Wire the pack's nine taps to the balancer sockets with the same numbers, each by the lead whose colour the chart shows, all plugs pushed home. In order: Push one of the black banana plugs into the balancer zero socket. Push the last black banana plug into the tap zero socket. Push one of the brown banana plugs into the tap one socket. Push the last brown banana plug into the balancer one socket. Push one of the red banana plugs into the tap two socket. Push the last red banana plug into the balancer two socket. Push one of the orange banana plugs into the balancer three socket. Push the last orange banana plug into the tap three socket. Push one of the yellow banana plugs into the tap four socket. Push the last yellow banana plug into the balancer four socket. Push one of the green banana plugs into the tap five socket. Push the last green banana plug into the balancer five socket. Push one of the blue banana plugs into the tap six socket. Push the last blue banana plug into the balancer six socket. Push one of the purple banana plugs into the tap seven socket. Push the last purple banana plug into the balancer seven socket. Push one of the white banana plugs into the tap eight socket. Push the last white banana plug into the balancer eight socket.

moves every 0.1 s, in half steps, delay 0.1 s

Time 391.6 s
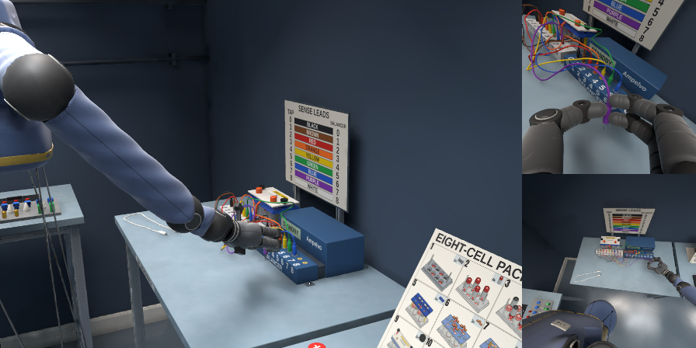C515 R505645605552540575585479452002t500486659i515509660m485510661e404525496

R556502525564510496500e576602570
R569502533558506496500t500514491i500489494m500487493e576616583
R572504536542504498500
R566504536522504496500t500515490i500489493m500486492
R547498526
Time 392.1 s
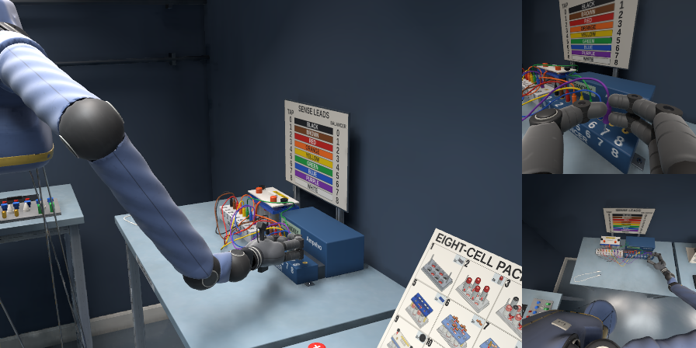C515 R521646612556508583583500444001t500486659i515508660m485510661e418544510

R522496513
hold
hold
hold
hold
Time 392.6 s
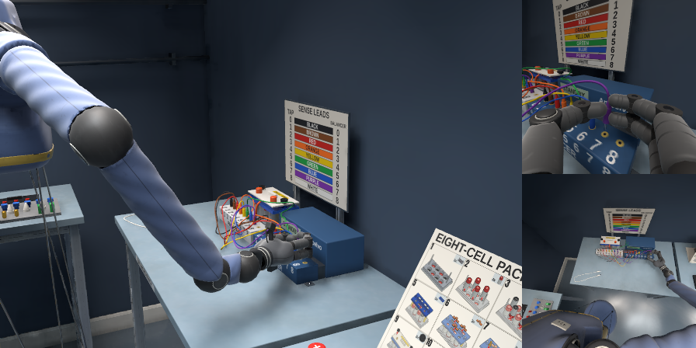C515 R526645614557505582582499443002t500485659i515508660m485510661e421549514

hold
hold
R496502499e497516503
R497508499e495522504
R499512503
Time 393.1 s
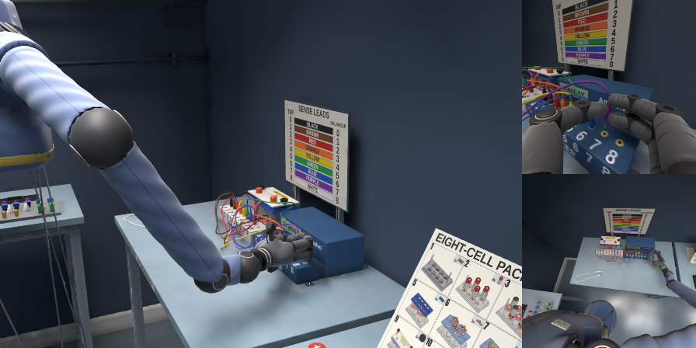C515 R526646614557506582582499443002t500485659i515508660m485510661e421549514

R502508506
R503506508
R501504508
R501504508
R503502508
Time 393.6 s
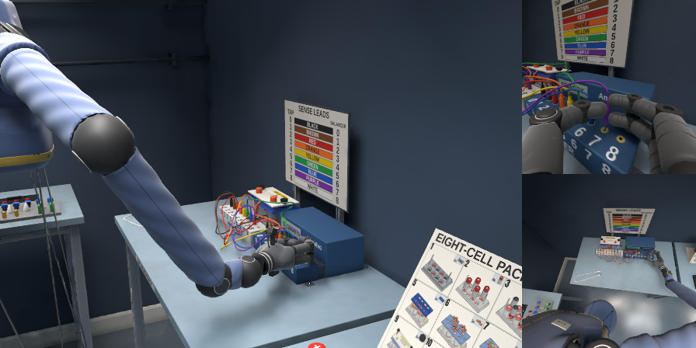C515 R527649615557505582582499443002t500485659i515508660m485510661e421553516

R503502508
R501504508
R499504504
R499504503
hold
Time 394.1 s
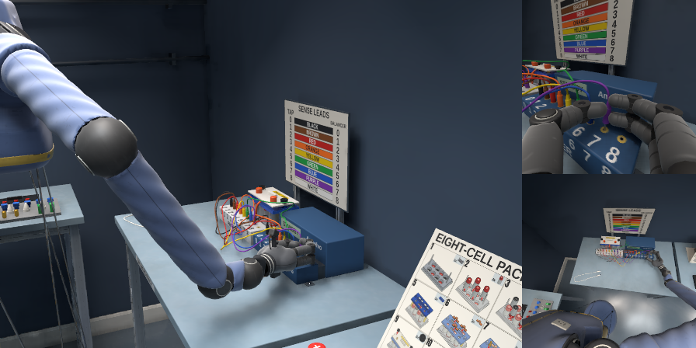C515 R528651616557505582582499443001t500485659i515509660m485510661e422555517

hold
hold
R492504501t500517490i500488493
R487508498
R487512500
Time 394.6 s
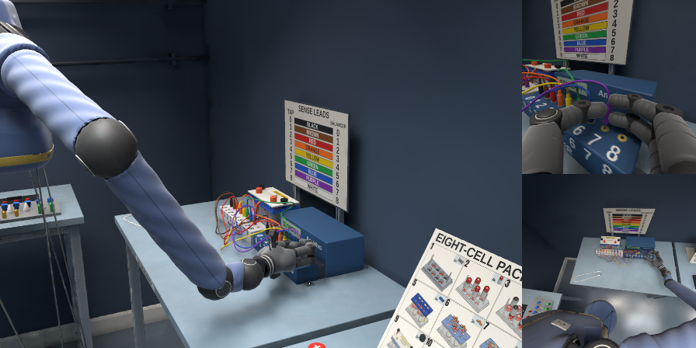C515 R527652616557505582582499443001t500486660i515509660m485511661e422555518

R492516501t500517489i500487492m500484491
R494516502
R494518500e494524506
R494522500e492528507
R493526498
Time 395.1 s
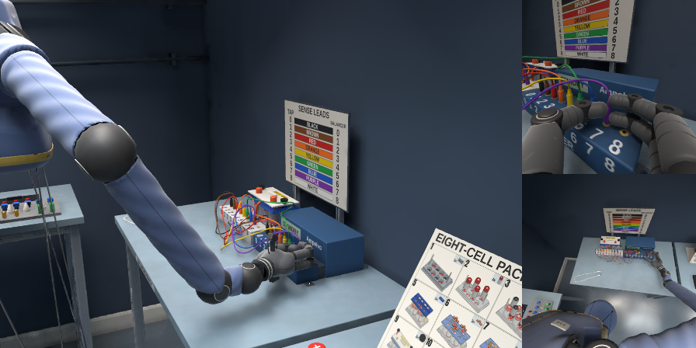C515 R527654616557505582582499443001t500486660i515509661m485511662e422558518

hold
hold
hold
R494512500
R494506500
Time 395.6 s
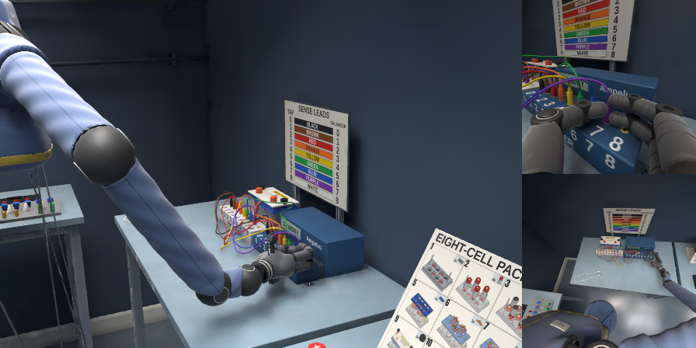C515 R527655616557505582582499443001t500486660i515509661m485511662e421559519

R494502500t500511492i500493494m500490493
R493498498t500500497i500504498m500502497
R493496498t500491500i500511499m500510498
R496494499t500490501i500513500m500511499
Rt500491500
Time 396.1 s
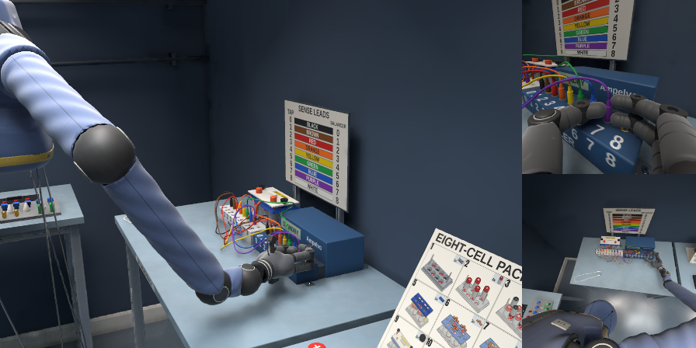C515 R527655616557506582582499443011t500482659i515515659m485516659e420558518

Rt500497499m500504500
Ri500501500
R496496501
R493494498
R477482483
R458466471496500499500
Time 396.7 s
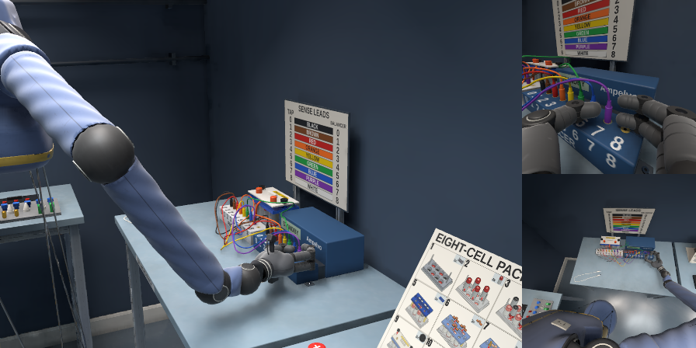C515 R526654616557506582582499443023t500477658i515522660m485522660e419557516

R439452484482498498500
R429440509465496498500
R424438536450492497500
R417444553440488498500
R414452567434484498500
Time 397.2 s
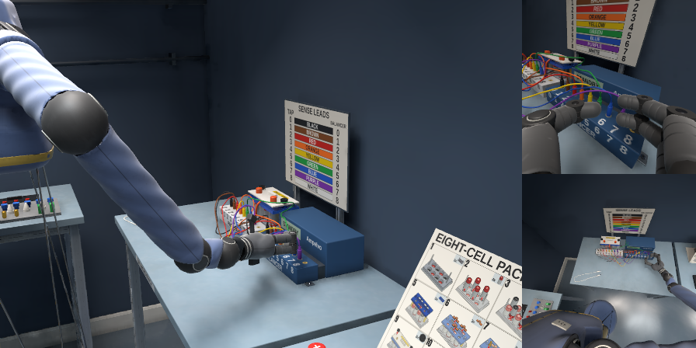C515 R512644615556522580583486446023t500477658i515522660m485522660e411537503

R414456573432480499500
R414462580433476503500
R416466581436472504500
R420470584438470505500e549496531
R423476583443470508500e576504553
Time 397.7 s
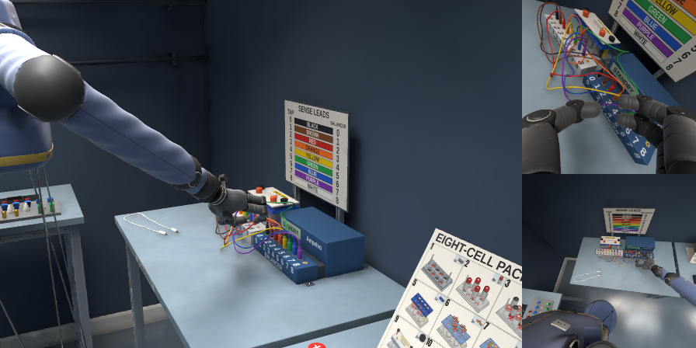C515 R490635633545563563589461476023t500477658i515522660m485522660e406523497

R422480585446470509500
R426482584448470510500
R434488577455472510500
R439490573457474511500
R441492572462476512500
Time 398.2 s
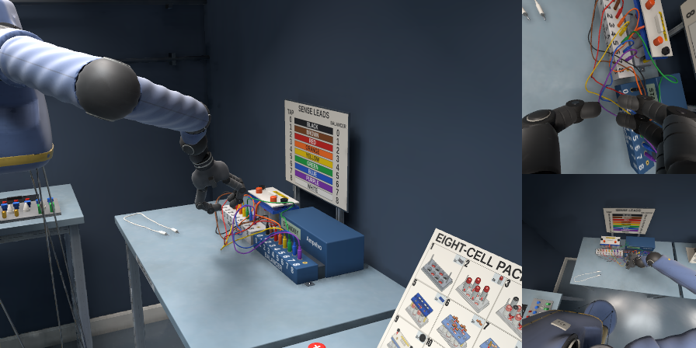C515 R470632653527588539592465516023t500477658i515522660m485522660e430526516

R441494572464476513500
R441498572467476514500
R441500572469478513500
R440504575469478513500
R435508579471478513500
